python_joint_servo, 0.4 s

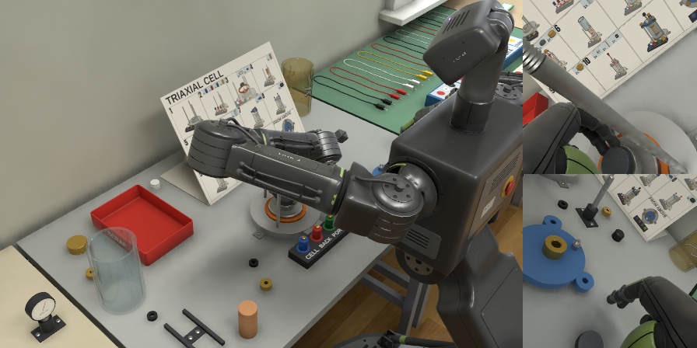R joints 98 123 -112 139 87 -49 -18, 244 -364 53, -3 0 -100, 86 51 -2, 94, tips 15 -7 124, 23 99 126, 6 103 125, -10 40 66, -22 39 61. L joints 103 28 -117 134 49 -82 118, 378 77 67, 0 0 -100, -100 -6 0, 32, tips 15 -22 124, 24 -69 125, 6 -69 125, -10 -43 56, -22 -42 51. Torso joints 362. Base. Camera -288 909 965, 53 -59 -62, -74 -67 1
right.servo_j([1.702, 2.153, -1.949, 2.420, 1.512, -0.851, -0.312])
right.gripper.move(0.094)
right.move_thumb(0.015, -0.007, 0.124)
right.move_index(0.023, 0.099, 0.126)
right.move_middle(0.006, 0.103, 0.125)
right.move_ring(-0.010, 0.040, 0.066)
right.move_little(-0.022, 0.039, 0.061)
left.servo_j([1.805, 0.490, -2.042, 2.347, 0.850, -1.429, 2.058])
left.gripper.move(0.032)
left.move_thumb(0.015, -0.022, 0.124)
left.move_index(0.024, -0.069, 0.125)
left.move_middle(0.006, -0.069, 0.125)
left.move_ring(-0.010, -0.043, 0.056)
left.move_little(-0.022, -0.042, 0.051)
torso.move(0.362)
base.move(0.000, 0.000, 0.000)

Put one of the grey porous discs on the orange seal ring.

right.servo_j([1.700, 2.155, -1.952, 2.420, 1.512, -0.848, -0.317])
right.gripper.move(0.055)
right.move_thumb(0.015, 0.012, 0.124)
right.move_index(0.023, 0.080, 0.125)
right.move_middle(0.006, 0.082, 0.125)
right.move_little(-0.021, 0.039, 0.060)
left.servo_j([1.821, 0.498, -2.027, 2.351, 0.876, -1.430, 2.045])
left.gripper.move(0.048)
left.move_thumb(0.014, -0.013, 0.124)
left.move_index(0.024, -0.080, 0.125)
left.move_middle(0.006, -0.081, 0.125)
left.move_ring(-0.010, -0.041, 0.058)
left.move_little(-0.022, -0.041, 0.053)
